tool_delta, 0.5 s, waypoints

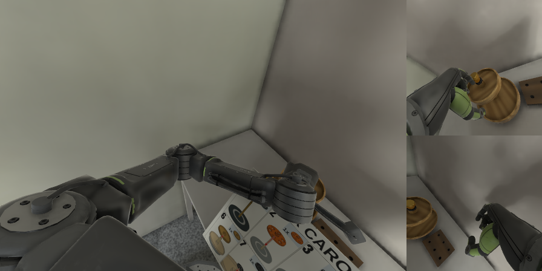R 496 338 102, -15 98 14, 63 -1 78, 26, tips 16 19 106, 17 75 108, 6 44 74, -10 40 66, -22 39 59. L 282 450 231, 19 96 20, -65 28 -71, 44, tips 15 -4 124, 16 -84 124, 7 -43 74, -10 -41 66, -21 -39 60. Base. Camera 642, 0 70 72, 100 0 0

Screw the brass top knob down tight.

R499501501500500500499t500499500i500500500m500500500r500500500l500500500 L498463512500496486503t500500500i498494499m500500500r500500500l500500500 B500500500
